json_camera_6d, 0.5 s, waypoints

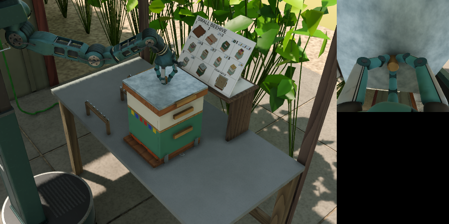R -16 -150 1822, -1 79 61, -94 20 -27, 17, tips 0 -16 151, 14 8 151, -15 9 151. Base. Camera 1360, 1 -80 -61
{"arm": {"position": [-0.016, -0.150, 1.822], "rotation": [0.337, 0.576, -0.745, -0.942, 0.197, -0.273], "gripper": 0.017, "thumb": [0.000, -0.016, 0.151], "index": [0.014, 0.008, 0.151], "middle": [-0.015, 0.009, 0.151]}, "base": [0.000, 0.000, 0.000]}

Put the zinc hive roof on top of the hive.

{"arm": {"position": [-0.017, -0.138, 1.832], "rotation": [0.337, 0.575, -0.745, -0.941, 0.197, -0.274], "gripper": 0.024, "thumb": [0.000, 0.014, 0.131], "index": [-0.020, -0.014, 0.121], "middle": [0.021, -0.012, 0.119]}, "base": [0.000, 0.000, -0.001]}
